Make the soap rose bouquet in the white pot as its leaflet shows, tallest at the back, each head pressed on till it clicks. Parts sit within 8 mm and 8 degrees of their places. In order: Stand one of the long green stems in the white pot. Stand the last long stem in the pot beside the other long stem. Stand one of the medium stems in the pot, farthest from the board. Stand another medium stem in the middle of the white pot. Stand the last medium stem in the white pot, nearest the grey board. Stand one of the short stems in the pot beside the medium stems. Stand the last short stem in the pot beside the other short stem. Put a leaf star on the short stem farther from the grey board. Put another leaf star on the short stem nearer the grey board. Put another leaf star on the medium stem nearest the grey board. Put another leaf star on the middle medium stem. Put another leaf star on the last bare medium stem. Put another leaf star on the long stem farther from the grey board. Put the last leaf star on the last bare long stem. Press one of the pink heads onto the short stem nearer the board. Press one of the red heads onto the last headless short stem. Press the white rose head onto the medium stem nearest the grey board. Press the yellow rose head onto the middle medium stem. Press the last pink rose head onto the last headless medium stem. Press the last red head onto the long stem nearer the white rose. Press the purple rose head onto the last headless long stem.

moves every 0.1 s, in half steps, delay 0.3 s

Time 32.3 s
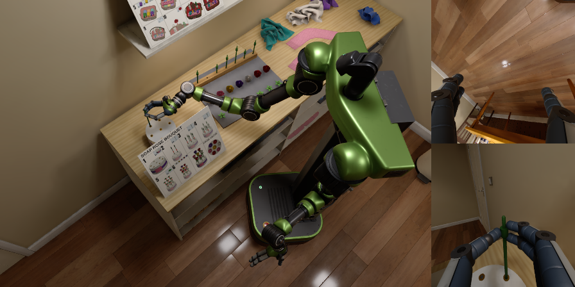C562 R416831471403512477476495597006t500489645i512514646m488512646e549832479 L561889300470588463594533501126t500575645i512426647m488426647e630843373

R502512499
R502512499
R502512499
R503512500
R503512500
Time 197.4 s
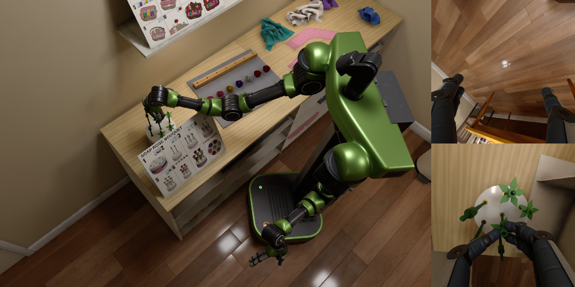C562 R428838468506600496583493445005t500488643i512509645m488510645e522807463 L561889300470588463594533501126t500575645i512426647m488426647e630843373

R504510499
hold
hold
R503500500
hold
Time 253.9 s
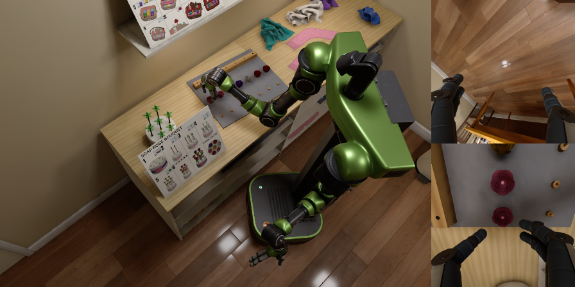C562 R493862523500600500563500423055t500464645i512535646m488535647e575843477 L561889300470588463594533501126t500575645i512426647m488426647e630843373

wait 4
R508510504
R511524509
R514538509
R511546509
R509546506
R507542503
R503528500
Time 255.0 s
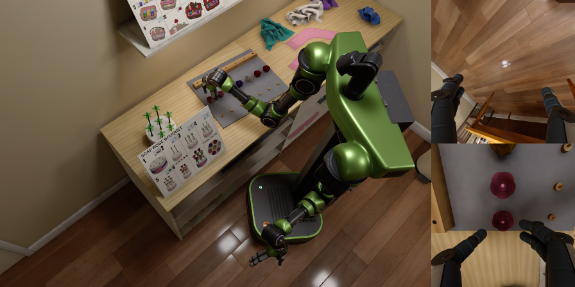C562 R494866524500600500564500423055t500464645i512535646m488535647e577844476 L561889300470588463594533501126t500575645i512426647m488426647e630843373

hold
hold
hold
hold
Rt500505500i500495500m500495500
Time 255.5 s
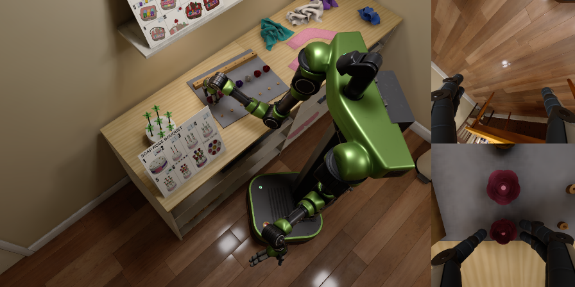C562 R495874525500600500563500423055t500464645i512535646m488535647e579845475 L561889300470588463594533501126t500575645i512426647m488426647e630843373

hold
Rt500505500i500495500m500495500
Rt500505500i500495500m500495500
Rt500505500i500495500m500495500
Rt500505500i500495500m500495500
Rt500499500i500501500m500495500
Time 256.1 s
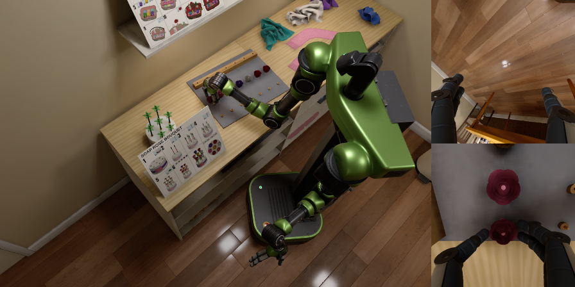C562 R495874525500600500563500423045t500468645i512530646m488531647e580845475 L561889300470588463594533501126t500575645i512426647m488426647e630843373

Rt500502499i500498499m500498499
Rt500507498i500496499m500496499
Rt500509498i500494499
Rt500509498m500495499
Rt500507499
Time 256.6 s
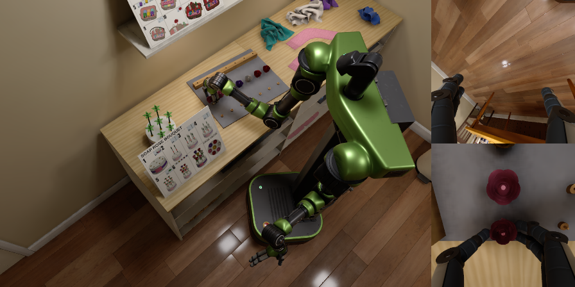C562 R495874525500600500563500423039t500471645i512528646m488527647e580845475 L561889300470588463594533501126t500575645i512426647m488426647e630843373

Rt500506499
hold
hold
hold
R502488499
R502476499
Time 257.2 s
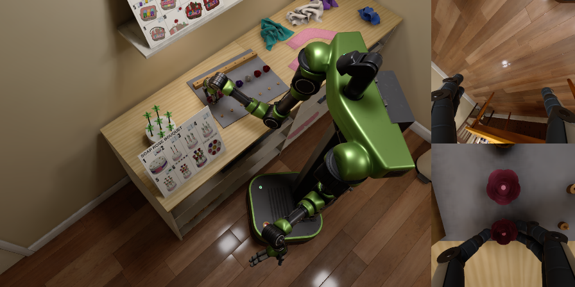C562 R495874525500600500563500423038t500472645i512528646m488527647e580845475 L561889300470588463594533501126t500575645i512426647m488426647e630843373

R502468499
R502466499
R498466494
R491464484
R475460466500498500500
R461454447499498498500
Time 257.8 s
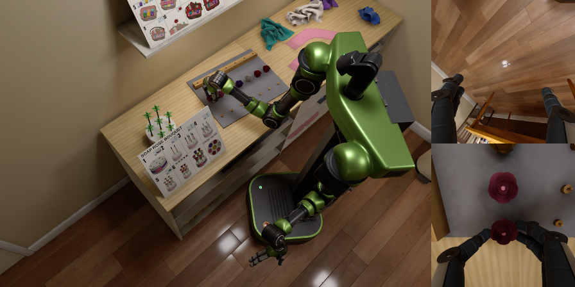C562 R495869524500600500563500423038t500472645i512528646m488527647e578844476 L561889300470588463594533501126t500575645i512426647m488426647e630843373

R446448425
R437442412499498498500
R432438406497496500500
R431438404497496500500
R429438406497496500500
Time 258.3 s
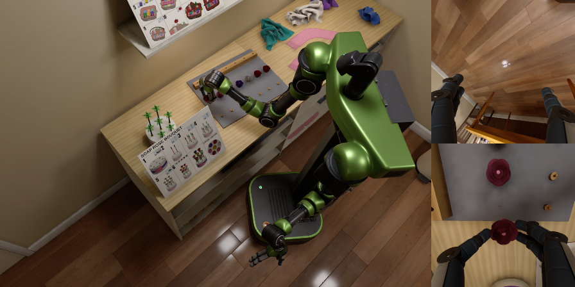C562 R489861517501600500564499423038t500472645i512528646m488527647e572843476 L561889300470588463594533501126t500575645i512426647m488426647e630843373

R428440404
R426440405499496498500
R426442405
R426442405497496500500
R424446405
